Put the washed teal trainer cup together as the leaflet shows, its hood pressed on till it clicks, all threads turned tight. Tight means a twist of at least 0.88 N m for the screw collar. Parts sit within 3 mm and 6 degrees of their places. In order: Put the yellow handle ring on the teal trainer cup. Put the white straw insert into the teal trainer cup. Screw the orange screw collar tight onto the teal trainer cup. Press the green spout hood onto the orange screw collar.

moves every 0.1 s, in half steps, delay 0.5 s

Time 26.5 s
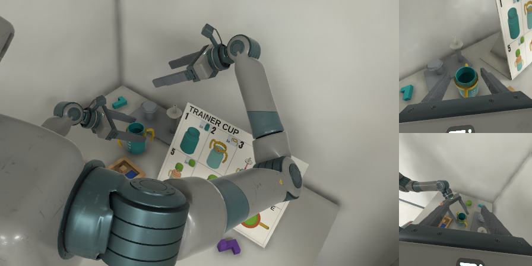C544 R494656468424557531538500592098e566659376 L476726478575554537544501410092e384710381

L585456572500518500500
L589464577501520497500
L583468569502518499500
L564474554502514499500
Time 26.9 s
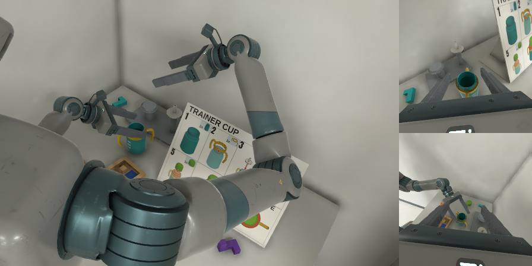C544 R494656468424557531538500592098e566659376 L478718480576554535542500409092e386707388

L541480534
L518490517500504500500
hold
hold
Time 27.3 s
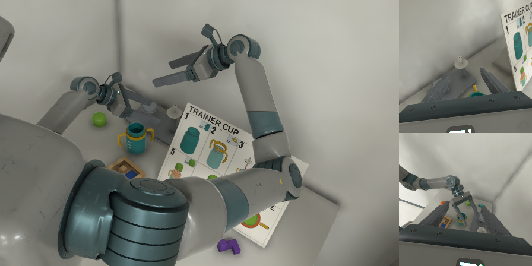C544 R494656468424557531538500592098e566659376 L490712490579554528534500406092e394699401

hold
hold
L512510501502500499460
L525522505502500499460
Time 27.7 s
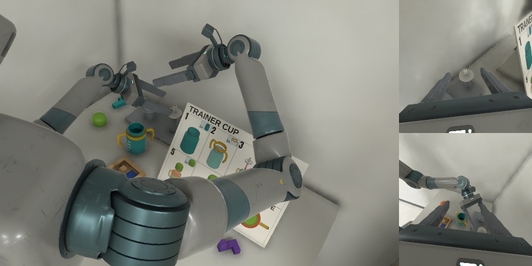C544 R494656468424557531538500592098e566659376 L499709498581553523527500404092e401690411

L538534507500500500461
L541538509
L537534509
L531526506
L515516503
